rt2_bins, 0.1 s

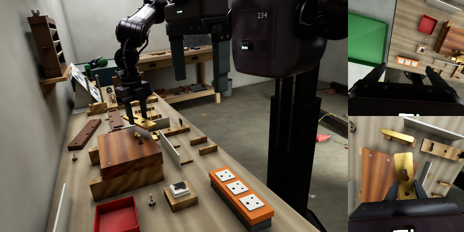R 551 -132 154, 0 0 -100, -98 -19 0, 41. L 556 265 355, 0 0 -100, 0 -100 0, 110. Base. Camera 774 592 445, -42 -83 -37, -87 48 -11

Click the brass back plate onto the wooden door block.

0 133 138 128 129 128 115 182 128 128 128 128 128 128 0 128 128 128
